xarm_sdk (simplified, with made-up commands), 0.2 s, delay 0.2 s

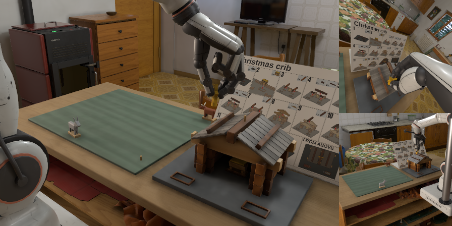R 568 -76 244, 0 0 -100, 66 -75 1, 4, tips 21 55 176, 33 81 177, 8 80 177, -14 61 80, -31 59 72. Base. Camera -101 -455 502, 72 57 -39, 62 -78 1
arm.set_servo_cartesian([567.6, -76.0, 243.9, 179.6, 0.0, 41.3])
arm.set_gripper_position(24)
arm.move_thumb(21.0, 55.1, 176.4)
arm.move_index(33.3, 80.6, 177.3)
arm.move_middle(8.4, 79.9, 177.4)
arm.move_ring(-14.2, 61.1, 79.7)
arm.move_little(-31.0, 59.1, 71.9)
base.move(0.0, 0.0, 0.0)

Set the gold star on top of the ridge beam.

arm.set_servo_cartesian([579.4, -99.8, 250.2, 179.2, -0.7, 58.5])
arm.set_gripper_position(0)
arm.move_thumb(22.0, 64.1, 173.3)
arm.move_index(32.5, 76.4, 175.9)
arm.move_middle(8.6, 76.1, 175.7)
arm.move_ring(-14.6, 60.7, 79.8)
arm.move_little(-30.2, 58.6, 72.4)
